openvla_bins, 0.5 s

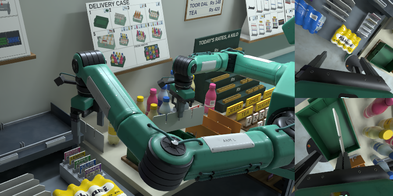R 130 65 1570, -6 90 44, -47 -41 78, 2. L -172 95 1144, -7 90 43, 46 -36 81, 110. Base. Camera 901, 7 -90 -43

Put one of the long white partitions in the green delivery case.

82 154 104 130 86 108 1 128 128 128 128 128 128 255 128 128 128
